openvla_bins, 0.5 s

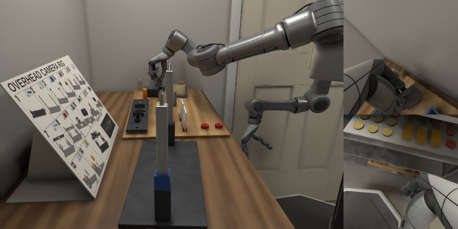R 426 191 1339, 52 85 -7, -81 52 28, 104, tips 9 -10 133, 25 112 135, 7 113 135, -11 113 131. L -71 -187 1429, 0 94 33, 94 11 -31, 8, tips 16 -36 134, 25 -60 135, 7 -60 135, -11 -44 68. Base. Camera 1177, 0 -94 -33

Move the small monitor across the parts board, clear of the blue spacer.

128 128 128 128 128 128 255 128 128 128 128 128 128 128 128 128 128 128 128 153 92 84 129 103 118 0 128 128 128 128 129 128 128 128 128 128 127 124 128 128 128
